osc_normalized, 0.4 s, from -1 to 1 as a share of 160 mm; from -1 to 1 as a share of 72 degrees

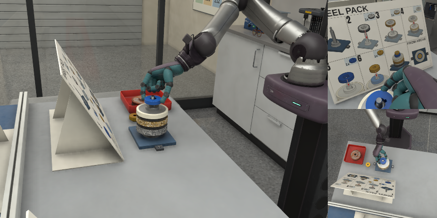R 570 -92 137, 44 45 -78, 72 -70 0, 31, tips 16 14 125, 14 77 125, 6 45 63, -10 42 56, -22 41 51. Base. Camera 935 792 504, -38 -84 -39, -92 40 5

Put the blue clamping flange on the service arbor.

[-0.004, 0.001, -0.065, 0.000, 0.000, 0.000, 0.66, 0.000, 0.000, 0.000, 0.000, 0.000, 0.000, 0.000, 0.000, 0.000, 0.000, 0.000, 0.000, 0.000, 0.000, 0.000, 0.000, 0.000, 0.000]
